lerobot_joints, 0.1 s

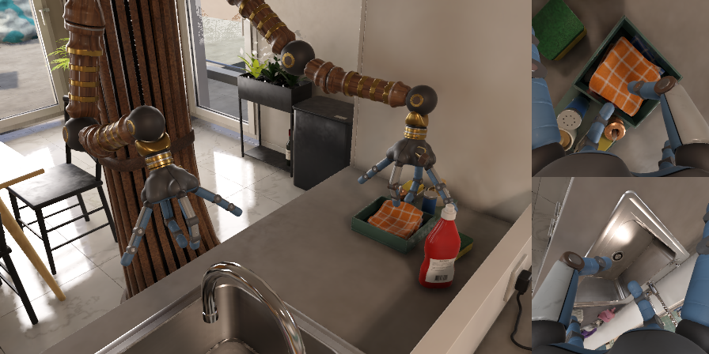R joints -47 -15 62 123 11 -87 8, 558 -435 1060, 45 -12 -88, 85 -24 47, 47, tips 0 -34 179, 145 0 158, 0 33 179, -144 0 160. L joints -6 46 6 42 11 -85 80, 855 119 997, 4 -27 -96, -19 -95 25, 40, tips 0 30 179, 146 0 158, 0 -30 179, -146 0 158. Torso joints 632. Base. Camera 1223 -991 1686, -54 69 -48, 80 60 -3
{"right_j1.pos": -47.3, "right_j2.pos": -15.3, "right_j3.pos": 61.8, "right_j4.pos": 123.2, "right_j5.pos": 11.1, "right_j6.pos": -87.1, "right_j7.pos": 7.5, "right_grip.pos": 24, "right_thumb_x.pos": 0.0, "right_thumb_y.pos": -33.5, "right_thumb_z.pos": 179.1, "right_index_x.pos": 145.5, "right_index_y.pos": 0.0, "right_index_z.pos": 157.8, "right_middle_x.pos": 0.0, "right_middle_y.pos": 33.4, "right_middle_z.pos": 179.1, "right_ring_x.pos": -143.6, "right_ring_y.pos": 0.0, "right_ring_z.pos": 159.8, "left_j1.pos": -5.6, "left_j2.pos": 45.7, "left_j3.pos": 5.6, "left_j4.pos": 42.4, "left_j5.pos": 11.4, "left_j6.pos": -85.0, "left_j7.pos": 80.4, "left_grip.pos": 21, "left_thumb_x.pos": 0.0, "left_thumb_y.pos": 30.2, "left_thumb_z.pos": 179.1, "left_index_x.pos": 145.6, "left_index_y.pos": -0.3, "left_index_z.pos": 157.9, "left_middle_x.pos": -0.1, "left_middle_y.pos": -29.8, "left_middle_z.pos": 179.0, "left_ring_x.pos": -146.0, "left_ring_y.pos": -0.1, "left_ring_z.pos": 157.5, "t1.pos": 631.7, "forward.pos": 0.0, "left.pos": 0.0, "turn_left.pos": 0.0}

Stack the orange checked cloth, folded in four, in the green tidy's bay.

{"right_j1.pos": -47.3, "right_j2.pos": -15.2, "right_j3.pos": 61.8, "right_j4.pos": 123.2, "right_j5.pos": 11.1, "right_j6.pos": -87.1, "right_j7.pos": 7.5, "right_grip.pos": 24, "right_thumb_x.pos": 0.0, "right_thumb_y.pos": -33.1, "right_thumb_z.pos": 179.2, "right_index_x.pos": 145.8, "right_index_y.pos": 0.0, "right_index_z.pos": 157.6, "right_middle_x.pos": 0.0, "right_middle_y.pos": 33.2, "right_middle_z.pos": 179.2, "right_ring_x.pos": -147.0, "right_ring_y.pos": 0.0, "right_ring_z.pos": 156.4, "left_j1.pos": -5.5, "left_j2.pos": 45.8, "left_j3.pos": 5.7, "left_j4.pos": 43.4, "left_j5.pos": 11.4, "left_j6.pos": -86.1, "left_j7.pos": 80.6, "left_grip.pos": 21, "left_thumb_x.pos": 0.0, "left_thumb_y.pos": 29.7, "left_thumb_z.pos": 179.0, "left_index_x.pos": 145.3, "left_index_y.pos": -0.3, "left_index_z.pos": 158.7, "left_middle_x.pos": -0.1, "left_middle_y.pos": -30.4, "left_middle_z.pos": 179.1, "left_ring_x.pos": -145.7, "left_ring_y.pos": -0.1, "left_ring_z.pos": 157.2, "t1.pos": 631.7, "forward.pos": 0.2, "left.pos": 0.0, "turn_left.pos": 0.0}
